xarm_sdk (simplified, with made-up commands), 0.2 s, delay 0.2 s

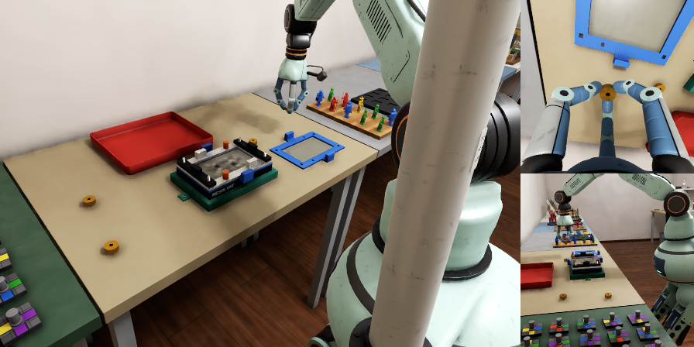R 509 -315 92, -2 1 -100, 29 96 0, 20, tips 0 -17 147, 16 9 146, -15 9 146. Base. Camera -133 478 509, 57 -61 -55, -69 -72 8
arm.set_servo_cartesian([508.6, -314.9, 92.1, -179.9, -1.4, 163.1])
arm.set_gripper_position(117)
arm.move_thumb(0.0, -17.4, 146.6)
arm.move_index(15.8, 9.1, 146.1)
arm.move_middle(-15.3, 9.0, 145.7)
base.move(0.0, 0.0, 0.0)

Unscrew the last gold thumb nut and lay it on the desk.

arm.set_servo_cartesian([525.7, -346.7, 32.7, -179.4, -0.9, 155.9])
arm.set_gripper_position(29)
arm.move_thumb(0.0, -6.6, 141.7)
arm.move_index(2.6, 0.2, 139.0)
arm.move_middle(-3.3, 2.5, 139.6)
